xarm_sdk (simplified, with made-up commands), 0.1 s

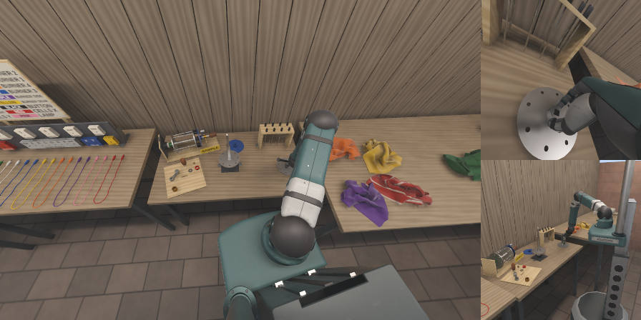R 506 -314 24, 7 7 -100, 71 -70 1, 14, tips 15 26 124, 15 66 125, 7 44 63. Camera 10 154 926, 56 -15 -82, -26 -96 0
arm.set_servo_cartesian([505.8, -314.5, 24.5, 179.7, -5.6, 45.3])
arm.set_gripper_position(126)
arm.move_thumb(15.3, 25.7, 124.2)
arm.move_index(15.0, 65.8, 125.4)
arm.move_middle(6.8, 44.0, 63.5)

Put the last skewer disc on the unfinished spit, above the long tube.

arm.set_servo_cartesian([504.7, -315.0, 24.4, 179.4, -11.2, 37.9])
arm.set_gripper_position(0)
arm.move_thumb(16.2, 35.2, 122.4)
arm.move_index(16.2, 56.1, 123.3)
arm.move_middle(6.8, 44.4, 63.2)
